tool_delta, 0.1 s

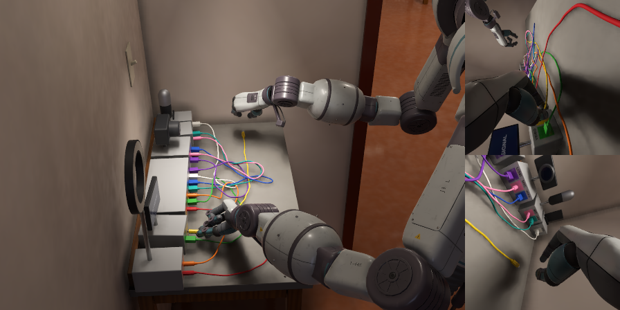R 8 995 1690, -8 75 66, -98 -17 8, 7, tips 21 39 153, 23 78 155, 8 54 92. L -119 1041 1137, -81 58 10, -14 -3 -99, 0, tips 21 -48 153, 25 -68 155, 9 -55 79. Base. Camera 1084, -2 57 82, 100 4 0

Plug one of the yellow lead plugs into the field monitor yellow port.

R501500501500500500501t500500500i500500499m500500500 L498501503500500500500t502480493i504520492m500500500 B500500500
